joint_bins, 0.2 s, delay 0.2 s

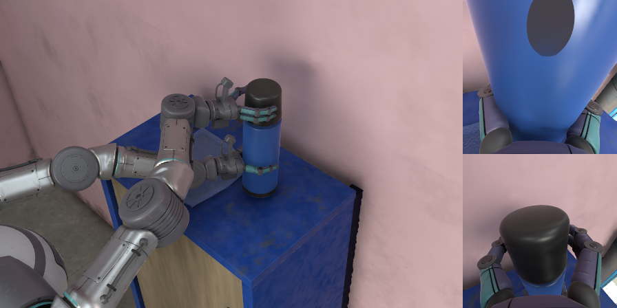R joints 109 -3 73 46 36 67 -2, 577 -63 1414, 93 -34 -16, -35 -94 -5, 68, tips 0 -43 96, 8 36 97, -8 36 97. L joints 93 -12 41 34 -7 21 55, 589 -60 1263, 91 -39 -10, -40 -92 0, 62, tips 0 37 96, 8 -36 97, -8 -36 96. Torso joints 574. Camera -72 -696 2088, 50 56 -66, 71 -70 -6

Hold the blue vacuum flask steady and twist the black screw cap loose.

129 163 129 159 120 70 122 156 128 128 127 128 126 126 128 127 126 128 128 128 128 127 128 129 145 128 128 128 128 128 128 128 128 128 128
